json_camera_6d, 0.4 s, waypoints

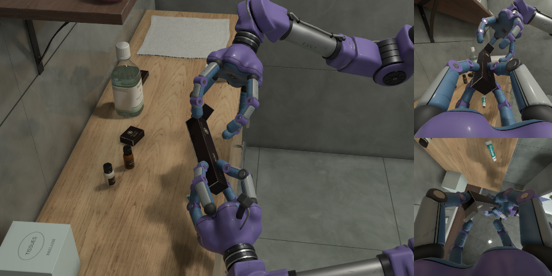R 15 -36 1095, -37 90 -22, 72 13 -68, 86, tips 0 -53 179, 52 0 179, 0 53 179, -53 0 179. L 9 73 1030, -26 -74 62, 79 -53 -30, 27, tips 0 25 179, 24 0 179, 0 -21 179, -27 0 179. Camera 873, 0 -78 -63
{"right": {"position": [0.015, -0.036, 1.095], "rotation": [0.589, 0.410, 0.696, 0.717, 0.133, -0.685], "gripper": 0.086, "thumb": [0.000, -0.053, 0.179], "index": [0.052, 0.000, 0.179], "middle": [0.000, 0.053, 0.179], "ring": [-0.053, 0.000, 0.179]}, "left": {"position": [0.009, 0.073, 1.030], "rotation": [-0.551, -0.410, -0.727, 0.792, -0.533, -0.299], "gripper": 0.027, "thumb": [0.000, 0.025, 0.179], "index": [0.024, 0.000, 0.179], "middle": [0.000, -0.021, 0.179], "ring": [-0.027, 0.000, 0.179]}}

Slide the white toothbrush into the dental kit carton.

{"right": {"position": [0.017, -0.030, 1.089], "rotation": [0.587, 0.412, 0.697, 0.716, 0.138, -0.684], "gripper": 0.085, "thumb": [0.000, -0.051, 0.178], "index": [0.053, 0.001, 0.179], "middle": [0.000, 0.053, 0.179], "ring": [-0.054, 0.000, 0.179]}, "left": {"position": [0.008, 0.073, 1.030], "rotation": [-0.550, -0.410, -0.728, 0.790, -0.538, -0.295], "gripper": 0.013, "thumb": [0.001, 0.016, 0.174], "index": [0.012, 0.002, 0.173], "middle": [0.001, -0.012, 0.175], "ring": [-0.016, 0.002, 0.174]}}
